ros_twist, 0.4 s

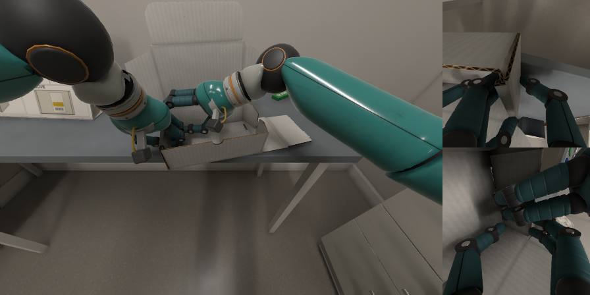R 479 105 815, 12 84 -53, -14 54 83, 41, tips 0 -27 146, 12 33 147, -12 29 147. L 444 124 784, 42 -6 -90, -14 98 -13, 6, tips 0 13 145, 12 -11 147, -12 -10 146. Base. Head 0 45. Camera 188 -1 1019, 71 0 -70, 0 -100 0

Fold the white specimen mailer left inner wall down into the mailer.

right_twist: {linear: {x: -0.001, y: 0.002, z: 0.019}, angular: {x: -0.04, y: 0.03, z: 0.04}}
right_gripper: {position: 0.022}
right_thumb: {thumb_x: 0.000, thumb_y: 0.000, thumb_z: 0.000}
right_index: {index_x: 0.000, index_y: -0.010, index_z: -0.005}
right_middle: {middle_x: 0.000, middle_y: -0.002, middle_z: 0.000}
left_twist: {linear: {x: 0.002, y: 0.000, z: 0.002}, angular: {x: 0.00, y: 0.00, z: 0.00}}
left_gripper: {position: 0.000}
left_thumb: {thumb_x: 0.000, thumb_y: -0.015, thumb_z: -0.005}
left_index: {index_x: 0.000, index_y: 0.011, index_z: -0.004}
left_middle: {middle_x: 0.000, middle_y: 0.009, middle_z: -0.004}
cmd_vel: {linear: {x: 0.000, y: 0.000}, angular: {z: 0.000}}
head: {pan: 0.00, tilt: 0.00}
